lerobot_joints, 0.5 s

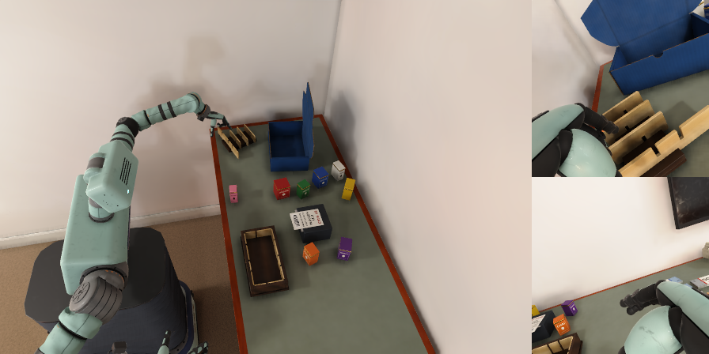R joints -45 50 86 138 137 -60 68, 313 -388 1040, 43 77 -46, 87 -49 0, 81, tips 13 -10 103, 18 89 104, 3 90 105. L joints 1 79 27 88 104 -71 37, 500 576 851, 9 -26 -96, -94 -34 0, 60, tips 12 10 103, 13 -87 104, 5 -36 63. Torso joints 127. Base. Camera 452 -696 1956, 13 65 -75, 98 -20 0
{"right_j1.pos": -44.5, "right_j2.pos": 49.8, "right_j3.pos": 85.9, "right_j4.pos": 138.2, "right_j5.pos": 137.4, "right_j6.pos": -59.6, "right_j7.pos": 68.4, "right_grip.pos": 100, "right_thumb_x.pos": 12.6, "right_thumb_y.pos": -10.3, "right_thumb_z.pos": 103.3, "right_index_x.pos": 17.8, "right_index_y.pos": 89.0, "right_index_z.pos": 104.3, "right_middle_x.pos": 3.4, "right_middle_y.pos": 89.6, "right_middle_z.pos": 105.3, "left_j1.pos": 1.2, "left_j2.pos": 79.0, "left_j3.pos": 26.5, "left_j4.pos": 87.7, "left_j5.pos": 104.0, "left_j6.pos": -71.2, "left_j7.pos": 36.8, "left_grip.pos": 74, "left_thumb_x.pos": 12.4, "left_thumb_y.pos": 10.3, "left_thumb_z.pos": 103.3, "left_index_x.pos": 13.0, "left_index_y.pos": -87.3, "left_index_z.pos": 104.4, "left_middle_x.pos": 4.9, "left_middle_y.pos": -36.5, "left_middle_z.pos": 62.9, "t1.pos": 127.0, "forward.pos": 0.0, "left.pos": 0.0, "turn_left.pos": 0.0}

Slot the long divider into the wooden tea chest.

{"right_j1.pos": -44.5, "right_j2.pos": 49.8, "right_j3.pos": 85.9, "right_j4.pos": 138.2, "right_j5.pos": 137.4, "right_j6.pos": -59.6, "right_j7.pos": 68.4, "right_grip.pos": 100, "right_thumb_x.pos": 12.6, "right_thumb_y.pos": -10.3, "right_thumb_z.pos": 103.3, "right_index_x.pos": 17.8, "right_index_y.pos": 89.0, "right_index_z.pos": 104.3, "right_middle_x.pos": 3.4, "right_middle_y.pos": 89.6, "right_middle_z.pos": 105.3, "left_j1.pos": 1.2, "left_j2.pos": 79.0, "left_j3.pos": 26.5, "left_j4.pos": 87.7, "left_j5.pos": 104.0, "left_j6.pos": -71.2, "left_j7.pos": 36.8, "left_grip.pos": 32, "left_thumb_x.pos": 12.6, "left_thumb_y.pos": -5.3, "left_thumb_z.pos": 95.0, "left_index_x.pos": 13.5, "left_index_y.pos": -65.5, "left_index_z.pos": 91.4, "left_middle_x.pos": 4.8, "left_middle_y.pos": -36.7, "left_middle_z.pos": 63.5, "t1.pos": 127.0, "forward.pos": -0.1, "left.pos": 0.0, "turn_left.pos": 0.0}
